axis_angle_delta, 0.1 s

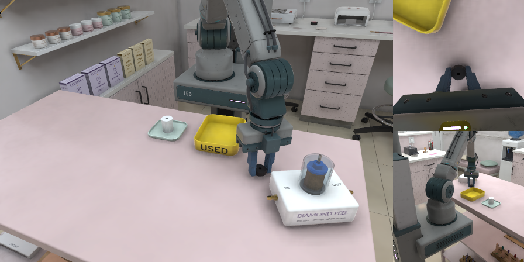R 523 289 16, 0 0 -100, -61 80 0, 29. Base. Camera 1031 366 445, -76 -36 -54, -40 92 -4

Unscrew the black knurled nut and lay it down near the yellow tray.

position: 0.0 -0.1 0.1; rotation: -0.18 0.03 -0.98 0.1; gripper: 4.4
base: 0.0 0.0 0.0
